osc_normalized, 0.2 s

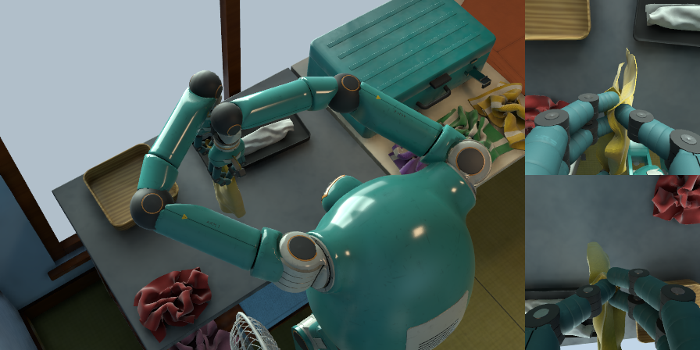R 350 224 1089, 0 3 -100, 2 100 3, 0, tips 0 -6 144, 12 3 145, -12 3 146. L 450 220 1093, 0 3 -100, -2 -100 -3, 0, tips 0 10 144, 12 -2 147, -12 -2 145. Base. Camera -393 620 2466, 43 -29 -85, -53 -85 2

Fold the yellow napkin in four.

[-0.003, 0.055, -0.057, 0.000, 0.000, 0.000, 1.00, 0.000, 0.000, 0.000, 0.000, 0.000, 0.000, 0.000, 0.000, 0.000, -0.012, 0.055, -0.065, 0.000, 0.000, 0.000, 1.00, 0.000, 0.000, 0.000, 0.000, 0.000, 0.000, 0.000, 0.000, 0.000, 0.000, 0.000, 0.000]
